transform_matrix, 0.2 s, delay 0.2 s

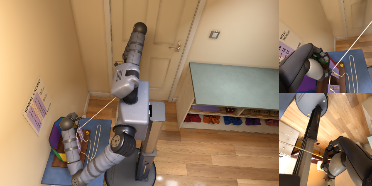R 37 -376 397, -28 96 -3, -26 -11 -96, 0, tips 18 37 107, 20 52 108, 6 44 65, -10 42 58, -22 41 53. L 395 -28 356, -20 -9 -98, -42 91 0, 25, tips 15 -27 124, 21 -67 125, 4 -69 125, -13 -68 122, -28 -70 109. Base. Camera 46 649 1600, -4 -61 -79, -100 -3 7
right matrix: 0.923 -0.262 -0.282 0.037 0.263 -0.108 0.959 -0.376 -0.282 -0.959 -0.031 0.397; gripper: 0.000; thumb: 0.018 0.037 0.107; index: 0.020 0.052 0.108; middle: 0.006 0.044 0.065; ring: -0.010 0.042 0.058; little: -0.022 0.041 0.053
left matrix: -0.885 -0.420 -0.202 0.395 -0.410 0.908 -0.089 -0.028 0.221 0.004 -0.975 0.356; gripper: 0.025; thumb: 0.015 -0.027 0.124; index: 0.021 -0.067 0.125; middle: 0.004 -0.069 0.125; ring: -0.013 -0.068 0.122; little: -0.028 -0.070 0.109
base: 0.000 0.000 0.000

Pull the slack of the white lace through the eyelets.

right matrix: 0.840 -0.523 -0.147 -0.039 0.278 0.183 0.943 -0.451 -0.466 -0.833 0.299 0.441; thumb: 0.019 0.041 0.105; index: 0.021 0.047 0.105; ring: -0.010 0.043 0.058; little: -0.021 0.041 0.053
left matrix: -0.846 -0.506 -0.170 0.381 -0.483 0.861 -0.158 -0.037 0.226 -0.051 -0.973 0.359; gripper: 0.026; thumb: 0.015 -0.026 0.125; index: 0.021 -0.067 0.126; middle: 0.004 -0.067 0.125; little: -0.028 -0.071 0.109
